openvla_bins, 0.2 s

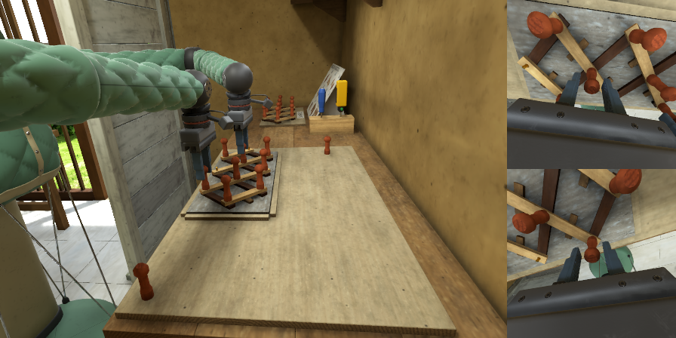R -128 7 784, 7 93 37, -24 37 -90, 38. L -33 -67 946, 6 93 37, -23 38 -90, 38. Camera 387, -7 -92 -37

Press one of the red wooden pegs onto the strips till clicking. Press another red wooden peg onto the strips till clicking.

127 127 127 128 128 128 87 127 127 127 128 128 128 87
